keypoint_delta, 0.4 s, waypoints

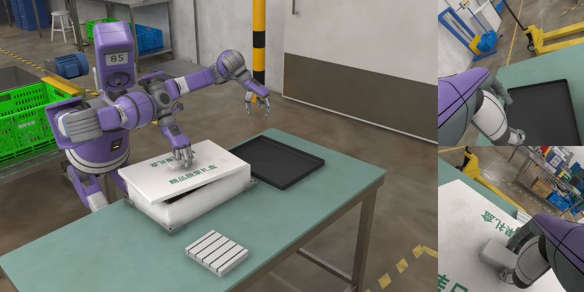R -153 745 1331, 0 100 -1, 59 -1 -81, 26, tips 15 26 124, 23 67 125, 6 67 125, -10 43 56. L 127 672 1571, 0 100 0, -95 0 31, 31, tips 15 -15 124, 15 -79 125, 6 -43 74, -10 -40 66. Base. Camera 905, -2 46 89, 100 4 0

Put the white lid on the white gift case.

R518501537506501486495501516t503527491i498487496m500487495r500500500 L500500500t500500499i500500500m500500500r500500500
